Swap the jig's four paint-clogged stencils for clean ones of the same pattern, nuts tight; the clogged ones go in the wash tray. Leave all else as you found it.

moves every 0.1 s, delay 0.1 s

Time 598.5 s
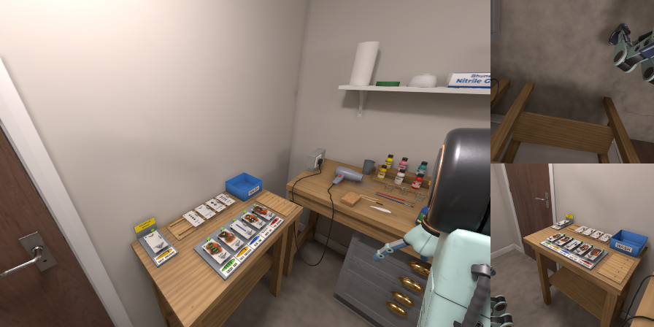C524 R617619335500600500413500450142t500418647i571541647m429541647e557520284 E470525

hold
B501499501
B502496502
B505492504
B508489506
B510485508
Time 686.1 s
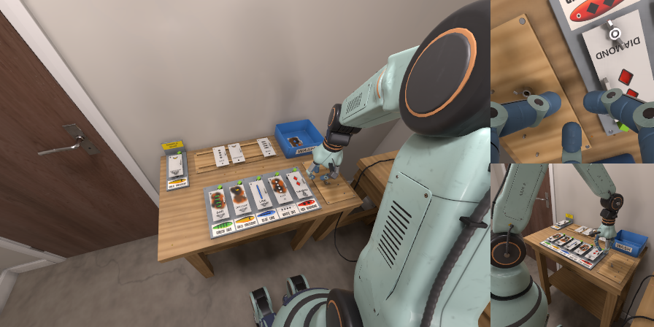C549 R565636354500600500416500554024t500480646i517510646m483509646e553517290 E484550

R440501491500455501500
R447504491499457501500
R463514494500463501500
R481523497500473501500
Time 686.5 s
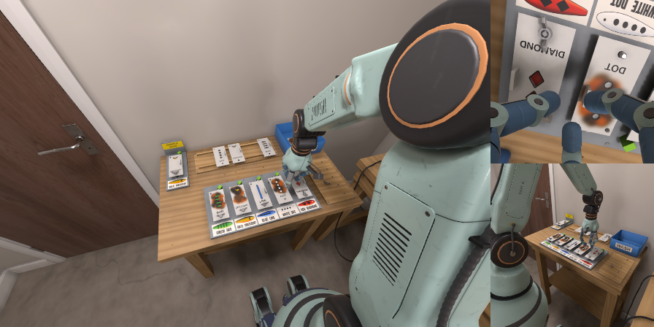C549 R541637350501600500400501492024t500480647i518510646m483510646e546515287 E484550

R493523499500485501500
R499516500
R500508500500500500500
hold
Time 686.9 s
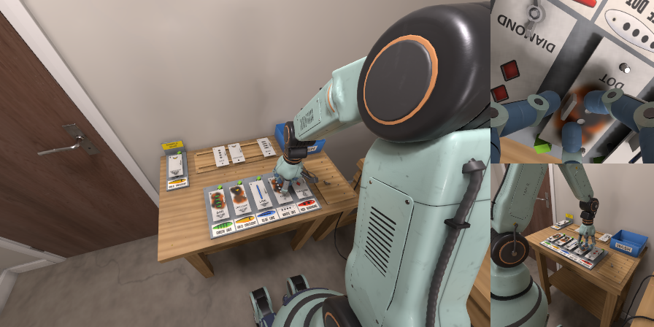C549 R538646349500600500404500473024t500480647i518510646m483510646e543518292 E484550

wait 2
Rt500505500i496498500m504498500
hold
Rt500505500m504498500
Rt500505500i496498500m504498500
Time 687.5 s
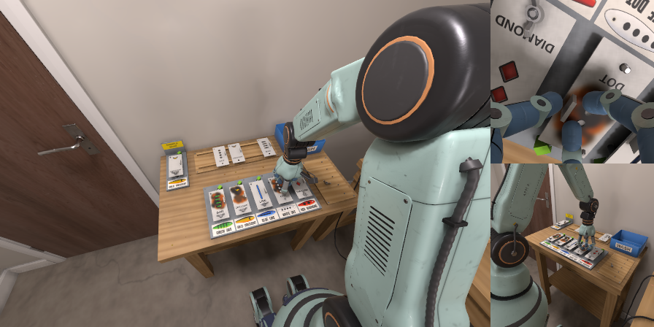C549 R538646349500600500404500473019t500483647i516509646m485508647e543519292 E484550

Rt500505500i496498500m504498500
Rt500505500i496498500m504498500
Rt500505500i496498500m504498500
Rt500500499i496497500m505497500
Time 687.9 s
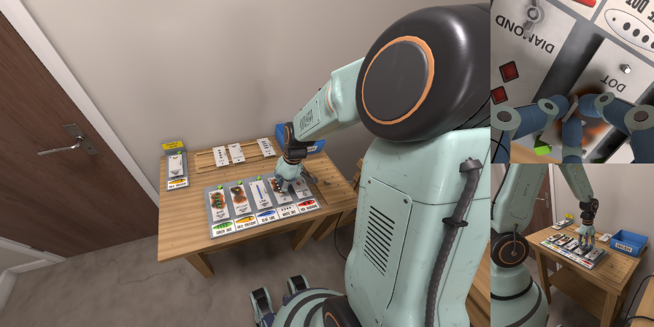C549 R538646349500600500404500473009t500488647i511507646m489507647e543519292 E484550

Rt500500499i496497500m500500499
Ri495497499m499500499
Ri495497499
Rt500503499i497498498m503497499
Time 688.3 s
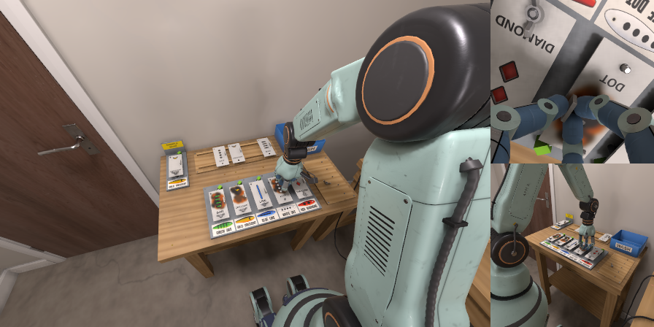C549 R538646349500600500404500473006t500487647i508505647m491506646e543519292 E484550

Rt500508496i492494494m510494495
Rt500513493i487491490m516491491
R500498500t500514493i486490490m515491491
R500496500m514491491
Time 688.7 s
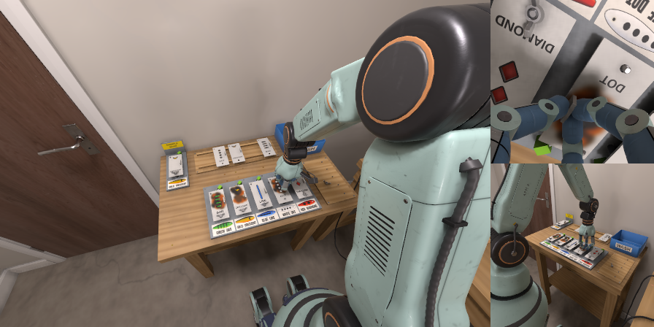C549 R538646349500600500404500473001t500489646i505504646m493505645e543519292 E484550

R500493500i487491491
R500489500
R500487500t500512493i488490491
R500487500
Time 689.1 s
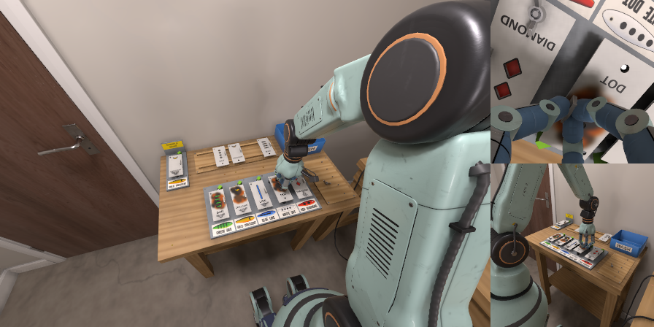C549 R538643349500600500404500473001t500489646i505504646m494504645e544517290 E484550

R500489500
R500491501
R500494500
hold
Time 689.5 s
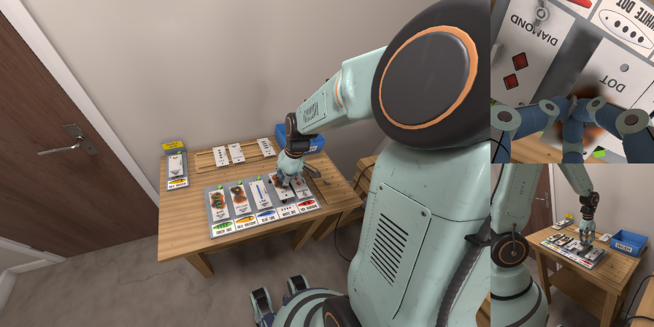C549 R538638349500600500404500473001t500489646i506504646m494504645e544516287 E484550

hold
hold
R500491500
R501482503
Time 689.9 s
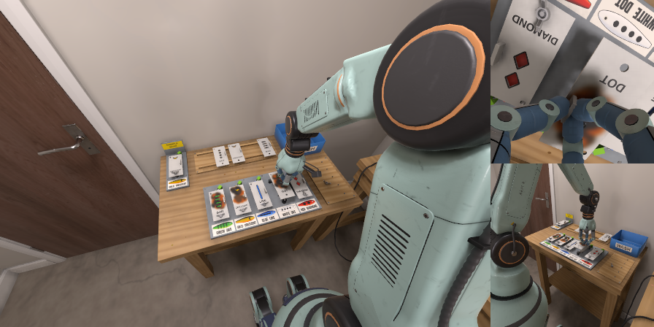C549 R538637349500600500404500473001t500489646i506504646m494504645e544515286 E484550

R506476513i489490492m514491490
R511475527
R517483542
R522494553
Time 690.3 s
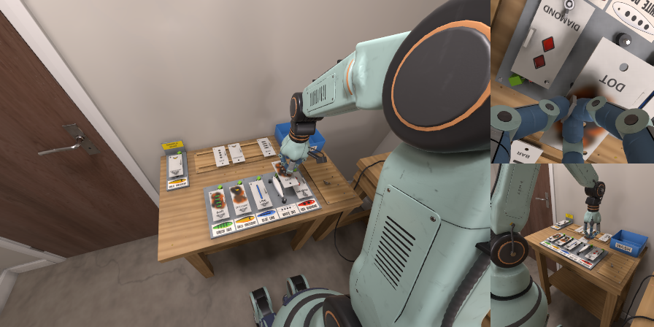C549 R541627358500600500404500473001t500489646i506504646m494504645e545515285 E484550

R524501558500501499500
R524503558
R524503557501501499500
R525503557501501499500
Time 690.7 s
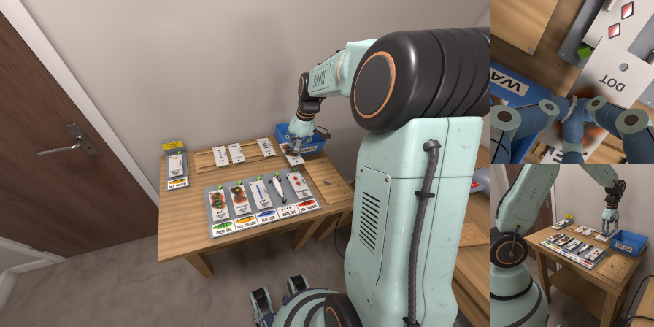C549 R551627382500600499403500474001t500489646i506504646m494504645e548525302 E484550

R523504555m513490490
R520504551501501499500
R517503543
R514502534501501499500
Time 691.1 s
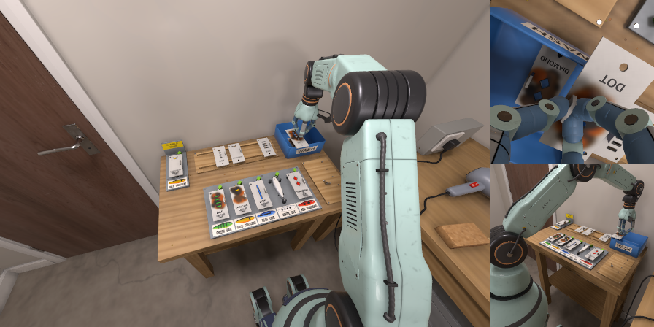C549 R561628405502600499403501475001t500489646i506504646m494504645e553542320 E484550

R510501524
R507501516
R503500508i490491493m513490490
R501500503
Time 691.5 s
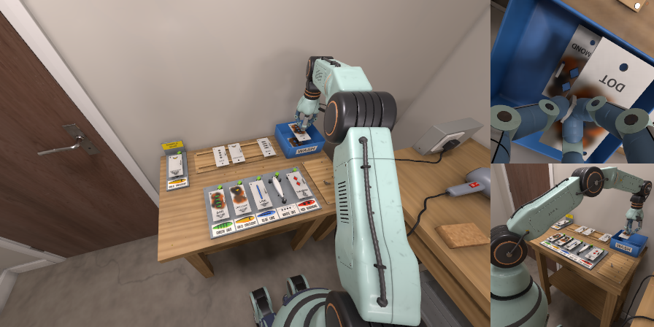C549 R565628414502600500403502476001t500489646i506504646m494504645e555555328 E484550

hold
hold
R499505505
R498511510
R497520512
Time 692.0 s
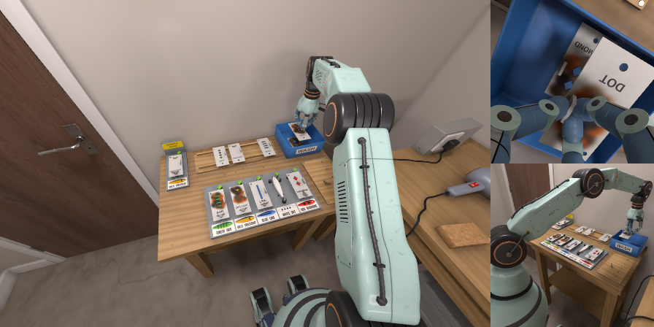C549 R565629416502600500403502476001t500489646i506504646m494504645e556558330 E484550

R497526512
R498532508
R499533503i491490493m513489489
R500530500
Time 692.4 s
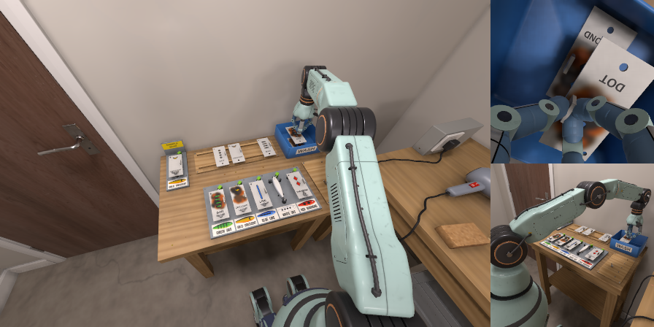C549 R564640420502600500403502476001t500489646i506504646m494504645e556568334 E484550

R500524500
R500518500
R500510500
R500505500
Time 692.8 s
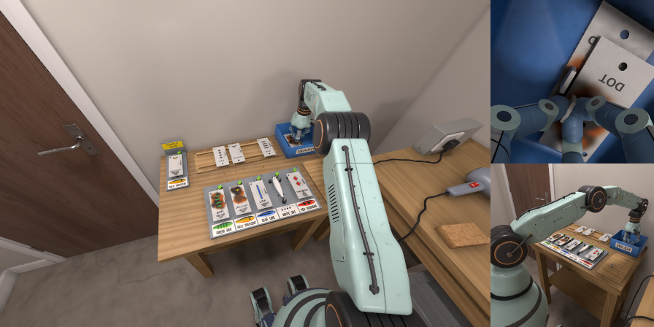C549 R564651420502600500403502476001t500489646i506503646m494503644e556572335 E484550

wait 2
R500502500t500507497i495495497m507494495
R500501500t500500501i499500500m500500501
Rt500498500i502501500m498501500
R500500500t500496500i504502500m497502500
R500493500t500495499i507504500m494503500
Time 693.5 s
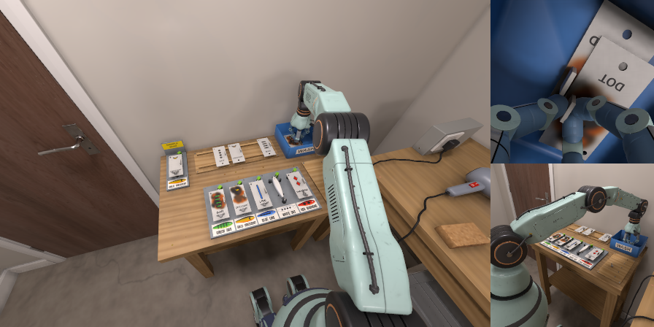C549 R564651420502600500403502476003t500487647i507504646m493504645e556572335 E484550

R500483500t500494500i507504501m494503501
R500471500t500498500i506503501m494503502
R499461500m496502501
R493455498i502501500
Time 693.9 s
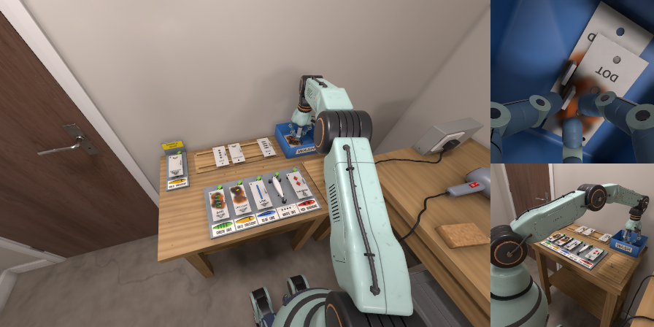C549 R563644420502600500403502476016t500481647i514508646m487507646e556569334 E484550

R484454496
R467472490
R452490486499499500500
R445499484
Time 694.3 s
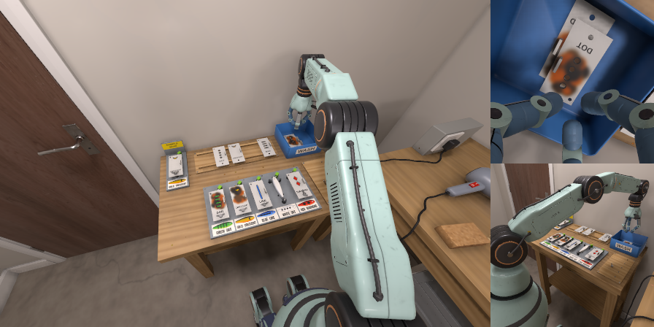C549 R556628418502600500403502476019t500482647i515508646m485508646e552561331 E484550

R444500484
R444500484500500501500
R444500484
R444500484500499501500
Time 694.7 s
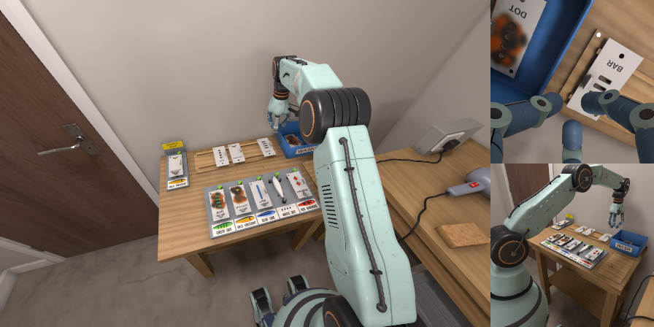C549 R532627411502600500403502475019t500482647i515509646m485509646e540552326 E484550

R444500485
R445500484500499501500
R444500484
R444500484
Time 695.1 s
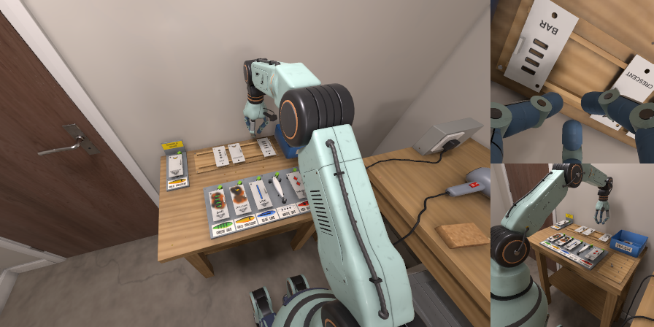C549 R507627404501600500403501474019t500482647i515509646m485509646e530549322 E484550

R445502484500500501500
R450507486
R457513488500499501500
R472521492
